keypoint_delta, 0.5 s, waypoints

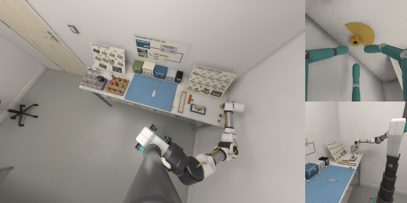R 806 1064 364, 35 87 36, -25 -28 93, 36, tips 0 -23 199, 21 12 199, -22 13 199. Base. Camera 1103, -1 93 36, 100 1 0

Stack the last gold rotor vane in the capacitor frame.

R499500500503501495501498504t500498500i501501500m500500500 B500500500
